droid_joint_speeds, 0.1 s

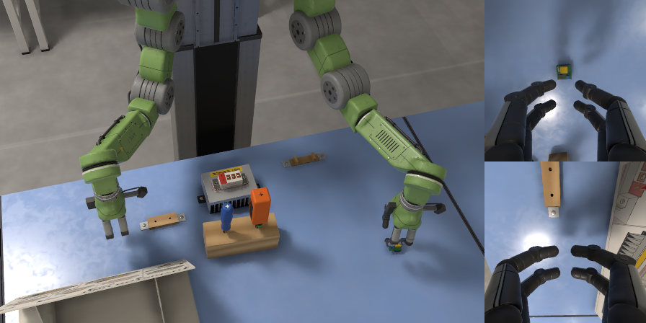R joints 32 -16 32 93 125 142 93, 368 -375 82, 0 0 -100, 100 0 0, 16, tips 18 -16 131, 18 16 131, -18 16 130, -18 -16 131. L joints 13 14 39 43 140 118 -70, 573 311 85, 0 0 -100, 95 -30 0, 28, tips 19 22 147, 18 -22 146, -18 -23 147, -18 22 146. Torso joints 750. Base. Camera 1110 -315 1319, -56 20 -81, 28 96 5

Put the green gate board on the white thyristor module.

[0.00, 0.00, 0.00, 0.00, 0.00, 0.00, 0.00, 0.87, 0.000, 0.000, 0.000, 0.000, 0.000, 0.000, 0.000, 0.000, 0.000, 0.000, 0.000, 0.000, 0.08, 0.06, -0.06, -0.07, 0.05, -0.05, -0.10, 0.77, 0.000, 0.000, 0.000, 0.000, 0.000, 0.000, 0.000, 0.000, 0.000, 0.000, 0.000, 0.000, 0.000, 0.000, 0.000, 0.00]
